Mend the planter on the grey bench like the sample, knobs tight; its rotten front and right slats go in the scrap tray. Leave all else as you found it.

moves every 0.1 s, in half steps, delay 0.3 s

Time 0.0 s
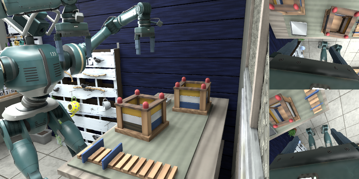C515 R445519439500600500434500425110e377476411 L515522512500600500435500424110e470483570

hold
B502502502
B507507506
B513514513
B519521519
B524527524
B528531528
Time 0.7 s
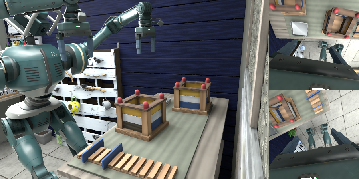C515 R448518440500600500435500424110e379476412 L518522514500600500435500424110e471483571

B531534531
B532535531
B531535531
B529532529
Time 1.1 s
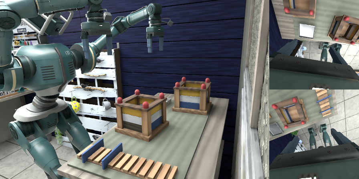C515 R469519448500600500441500419110e400476415 L533522528500600500441500419110e481483580

B526528526
B522523521
B516518516
B510511510
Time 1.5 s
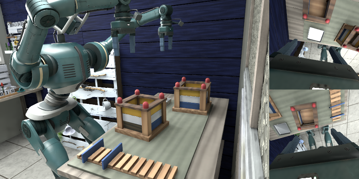C515 R494519461500600500449500414110e428476421 L550523546500600499449499414110e493483593

hold
hold
hold
hold
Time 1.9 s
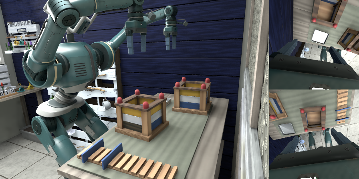C515 R505519468499600500453500412110e443476426 L557523555500600499453499412110e500483601

hold
hold
hold
R500494500 L500494500
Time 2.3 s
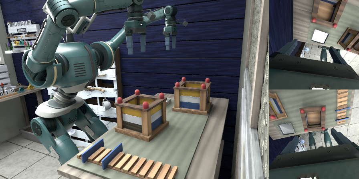C515 R504519467500600500452500412110e443476426 L557522554500600500453500412110e499483601

R500480500e500482500 L500480500e500482500
R500464500e500464500 L500464500e500464500
R500454500e500454500 L500454500e500454500
R500454500e500456500 L500454500e500454500
R500460500e500456500 L500460500e500458500
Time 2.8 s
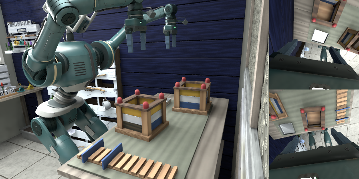C515 R505515467500600500452500412110e443475426 L557519554500600499453500412110e499482601

R500474500e500468498 L500474500e500468502
hold
hold
hold
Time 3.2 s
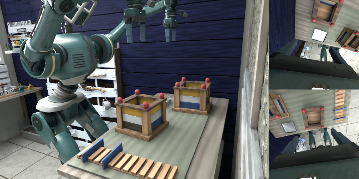C515 R505506467500600500452500412110e443465426 L557510554500600500453500412110e499472601

hold
hold
L500500502
L500500506
L498500512500498500500
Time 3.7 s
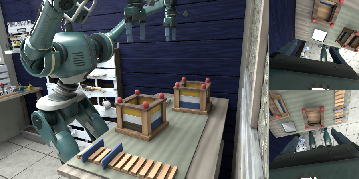C515 R505506467500600500452500412110e443464426 L557510554500600500453500412110e499470601

L498500518498498500500
L498502526498498498500e486502518
L498504532498496498500e482502522
L496504536496496498500e482506526
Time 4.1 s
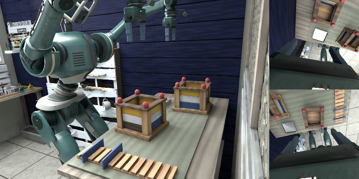C515 R505506467500600500452500412110e443464426 L557509556500600499453500412110e499471602

L494508542496496500500e480512532
L492512546494496500500e478516534
L490516546494498500500e476520536
L488520546492498500500e476522538
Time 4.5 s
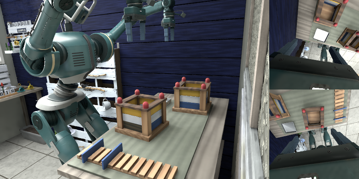C515 R505506467500600500452500412110e443464426 L556510563502600497456498410110e496472607

L486526544492498502500e476526538
L484532540490500502500e476534538
L484538534488502502500e478540538
L482544526486504504500e480544536
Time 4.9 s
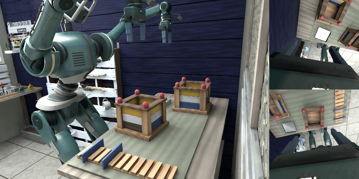C515 R505506467500600500452500412110e443464426 L554514573502600491458493410110e491476615

L482548518486506504500e484548532
L480552506486510504500e490554528
L480556492484514504500e494558524
L480558478484516504500e502560518
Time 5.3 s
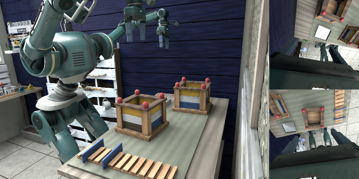C515 R505506467500600500452500412110e443464426 L550523580500598482456483412110e486485623

L482556464482520504500e508562512
L480552452482524502500e514562506
L478548440484528502500e522560498
L478542426484530500500e528554492
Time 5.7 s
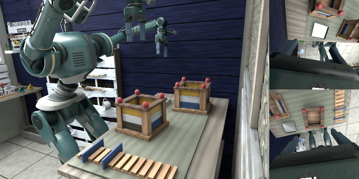C515 R505506467500600500452500412110e443464426 L546535578495595470448472419110e484497628

L476536416484534498500
Re500500500 L474526412486536496500e538548478
L470520408488540494500e544538474
L466512402488542492500e548528466
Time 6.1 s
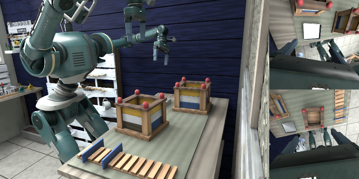C515 R505506467500600500452500412110e443464426 L542545564486591461432462436110e488510628

L462508404490544492500e548522462
L458502410494542490500e550510456
L456498416496542486500e546496458
L456496424498544484500e544490456
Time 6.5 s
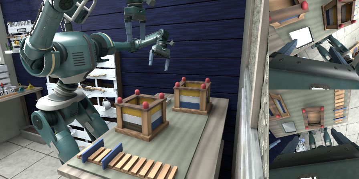C515 R505506467500600500452500412110e443463426 L535549544478588458416461463110e497519622

L454494432500542484500e542482456
L454496442502540484500e540474452
Re502502500 L456496452506540484500e534468454
L460496460506538482500e530466454
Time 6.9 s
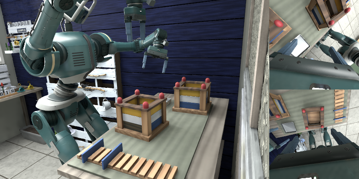C515 R505506467500600500452500412110e443464426 L526549526475590464405470493110e508519613

L464498468508534482500e524460460
L466500476508530482500e518456462
L470500482510528482500e514452464
L476500490510526484500e510456468
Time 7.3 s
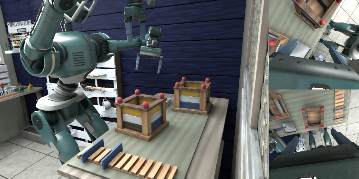C515 R505506467500600500452500412110e444464426 L516548516478594475404483520110e516513603

L482500494510524484500e506456470
L486502498510522486500e502456474
L488502502510518486500e500462476
L490500504510514488500e500468480
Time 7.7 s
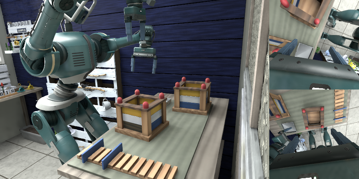C515 R505506467500600500452500412110e444464426 L510548512486598486408492539110e519503595

L494500504510512490500e500472482
L496500504508510492500e496470486
L498502504506508492500
L498500504504506494500
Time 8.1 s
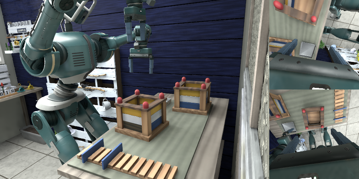C515 R505506467500600500452500412110e444464426 L508549513494600494413498549110e519495590

L498500504502504498500e498492496
Le496490498
hold
L500500500500500500500
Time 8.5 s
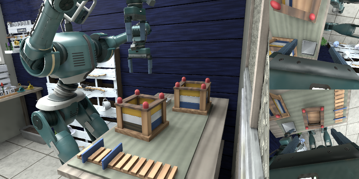C515 R505506467500600500452500412110e444464426 L507549513500600500416500555110e519490588

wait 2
R500500494500514500460 L500500494500514500460
R502504488500534500460 L498500490500534500460
R504522476500562500460e488492494 L494500482500562500460
R506544466500588500460e484494488 L492500476500586500460
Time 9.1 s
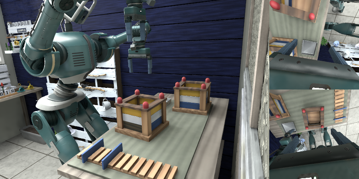C515 R505506467500600500452500412110e444464426 L507549514500600500417500555110e518489588

R508568460500602500460e486500484 L492500472500602500460
R508590460500606500463e492506482 L492500470500608500460
R508598460500608500500e496508484 L494500470500608500500
R508600458500608498500e500510488 L492502472500608500500
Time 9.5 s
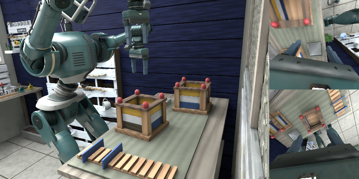C515 R505510462500600500420500440080e441463424 L506549510500600500447500585084e520490584

R508602458500608498500e506510494 L492500472500608500500
R508600458500608500500e512520488 L492500470500610500500
R508596460500606500500e518540474 L492504470500608500500
R508592462500598500500e518552464 L492512470500608500500
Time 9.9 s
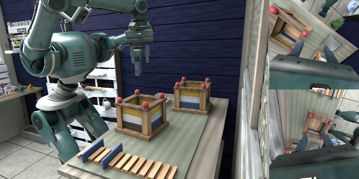C515 R507531454500600500401500516044e440464421 L505549504500600500525500597064e523492577

R506570472500576498500e514546470 L490534470500610500500
R504544484500550498500 L490554472500606500500
R502520492500524500500 L492564478500592500500
L494558482500572500500
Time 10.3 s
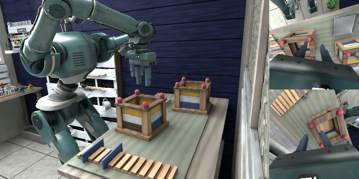C515 R509552445499600500440499580043e444472416 L503550498500600500587500549044e525495569

R500500500498500500500 L496538488500542500500e504518486
L498516494500518500500e502506496
R500498500500500500500 L500504500e500500500
Le500498502
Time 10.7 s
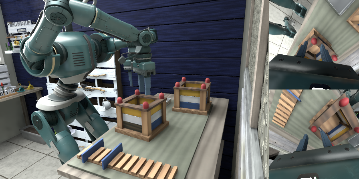C515 R509558443500600500461499592043e445476414 L501562492500600500599500484044e527503562

hold
hold
hold
R500500500500516500500e498506494
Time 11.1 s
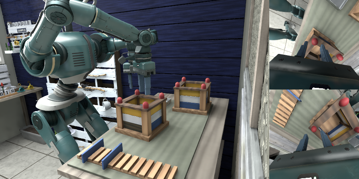C515 R509558443500600500461500592043e445475414 L501564492500600500597500475044e527504561

R500500500500534500500e498510490
R500500500500562500500
R500500500500586500500e500500500
R500500502500600500500
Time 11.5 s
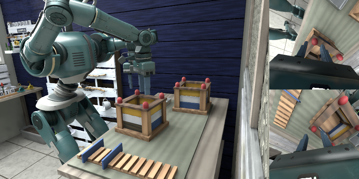C515 R509558443500600500468500595043e445476414 L501564492500600500597500476044e527504561

R500500500500606500500e500500500
R500500500500608500500
R500500498500610500500e498500498
R500500500500610500500e500500500
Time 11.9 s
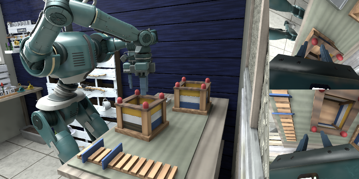C515 R509558443500600500531500595043e445476414 L501564492500600500597500476044e527504561

R500500500500608500500e500504498
R500500500500608500500
R500502500500610500500e500500500
R500506500500610500500
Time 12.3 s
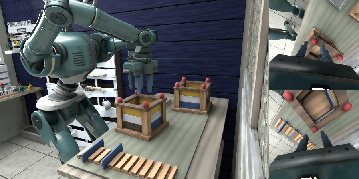C515 R509558443500600500591500542043e445476414 L501564492500600500597500476044e527504561

R500514500500606500500
R500524500500590500500
R500532500500570500500
R500524500500542500500
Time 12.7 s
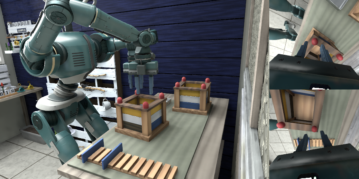C515 R509559442500600500593500464043e445475415 L501564492500600500597500476044e527504561

R500510500500518500500
R500502500
hold
hold
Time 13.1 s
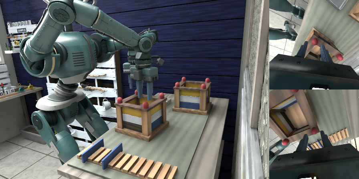C515 R509564443500600500569500428043e447474418 L501564492500600500597500476044e527504561

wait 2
R500512500 L502500502
R502524500 L504504504
R502536500 L504516504
R502538500 L502530502
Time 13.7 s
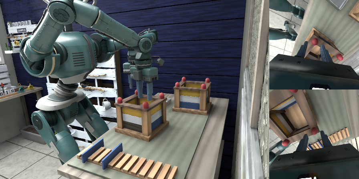C515 R509564442500600500569500427043e447474418 L501564492500600500597500476044e527504561

R500528500 L500534502
R500512500 L500528500
R500502500 L500516500
hold
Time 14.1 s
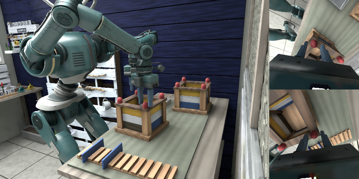C515 R510572443500600500569500427043e450477418 L502569492500600500597500476044e527506562

L500500500498500502500
R500500500500500500473 L500500500498500502472
hold
hold
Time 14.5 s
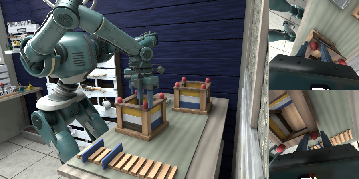C515 R510573442500600500569500427043e450478418 L502572492500600500597500476044e528508562

hold
hold
hold
R500500500500500500491
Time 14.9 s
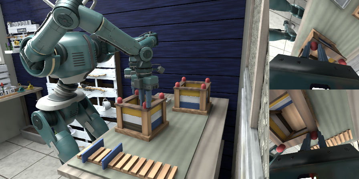C515 R509573443500600500569500427024e450478418 L502572492499600499597500476024e528508563

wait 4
R500500500500468500500 L500500500500468500500
R500500500500434500500 L500500500500434500500e500494500
R500500500500408500500e494534466 L500500500500408500500
R500500500500396500500 L500500500500394500500
R502500500500390500500 L500500500500390500500e500496500
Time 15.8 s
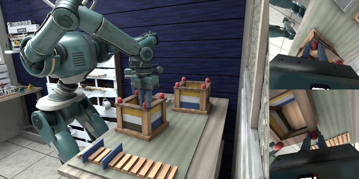C515 R509573443500600500579500439024e450479417 L502572492499600499600500491024e528508563

R502500500500388500500 L500500500500388500500
R502500500500388500500 L500500500500388500500
R500500500500388500500 L500500500500388500500e498490496
R500500500500388500500 L502500500500388500500
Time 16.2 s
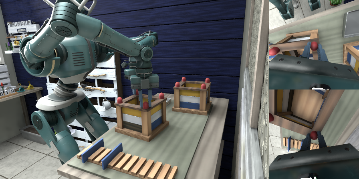C515 R509573443500600500600500501024e449485412 L502572492500600499583501555024e527507562

R502500500500388500500 L502500500500386500500
R502500500500388500500 L502500502500386500500
R502500500500386500500 L502500502500388500500e498492496
R502500500498388500500 L502500502500388498500
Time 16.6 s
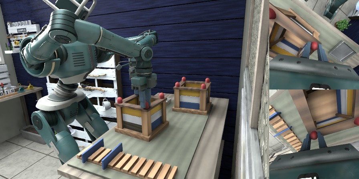C515 R509573443500600500558500581024e448490408 L502572492500600500505500600024e527506562

R502500500498388500500 L502500502500388498500
R502500500500388500500e498512494 L502500502500388500500
R502500500500388500500 L500500502500386500500
R502500500500388500500 L500500502500386498500e500490502
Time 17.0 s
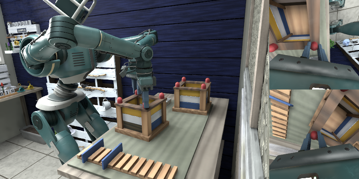C515 R509573443500600500479500598024e448494406 L502572492500600500429500571024e527505562

R502500500500388500500 L500500502500388498500
R502500500500388500500 L500500502500388498500
R502500500500388500500e498508496 L500500502500388500500e498492500
R502500500500386500500 L500500502500388500500
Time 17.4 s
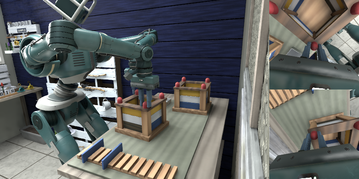C515 R509573443500600500414500550024e448497405 L502572492500600500400500495024e527504561

R502500500500386500500 L500500502500388500500
R502500500500388500500 L500500502500388500500e498492498
R502500500500388498500 L500500502500386500500
R502500500500388498500 L500500502500386500500
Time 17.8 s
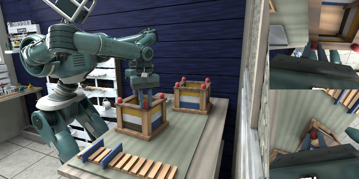C515 R509572443500600500405500470024e448500404 L502572492500600500436500423024e527503561

R502500500500388500500e500504498 L500500502500388498500e498492500
R502500500500388500500 L500500502500388498500
R502500500500390500500 L500502502500392500500e498490500
R502500500500410498500 L500502502500410500500
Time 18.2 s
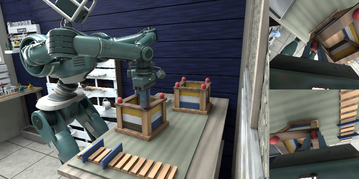C515 R509572443500600500458500409024e448503403 L502571492499600500515500401024e527502561

R502500500500432498500 L500502502500432500500
R502500500500450500500 L500502502500450500500e490460492
R502500500500472500500 L500502502500472500500
hold
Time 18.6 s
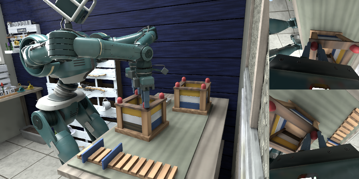C515 R509572443500600500529500404024e447504402 L502571492499600500576500435024e526500561

hold
R502500500500500500510 L500502502500500500510
hold
R500502500
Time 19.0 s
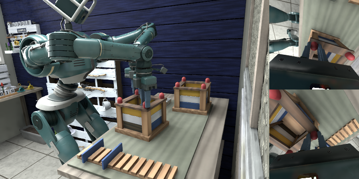C515 R509572443500600500545500411024e447505402 L502571492499600500587501450024e525495560

hold
R498500500500502500500 L500500498500502498500
R500500500500524500500 L500500500500524500500
R500500500500556500500 L500500500500554500500e500498500
R500500500500582500500 L500500500500582500500
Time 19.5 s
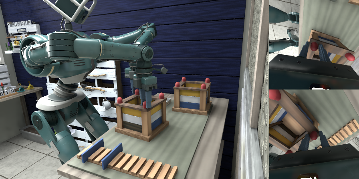C515 R510573442500600500546500411034e447505402 L502572493499600500587501450034e525495560

R500500502500600500500e502488504 L500498500500602500500
R500500502500610500500 L500500500500610500500
R500500500500612500500 L500500500500612500500
R500500500500612500500e500488502 L500500500502612500500e500506496
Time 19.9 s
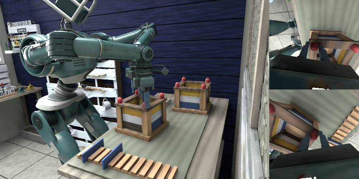C515 R510572442500600500511500401034e447504402 L502572492500600500563500423034e525495560

R500500500500614500500 L500500500502612500500
R500500500500612500500 L500500500500612500500
R500500500500612500500 L500500500500612502500
R500500500500612498500e500484504 L500500500502612500500e502504502
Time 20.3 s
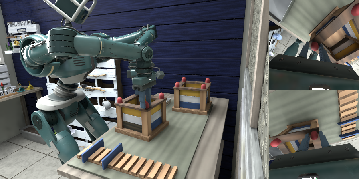C515 R510573443500600500435500424034e448502403 L502572493500600500487500401034e526497561

R500500500500612498500 L500500500500612500500
R500500500502612500500 L500500500500612500500
R500500500502612500500 L502500500500612500500e500504500
R500500500500612500500 L500500498502612500500
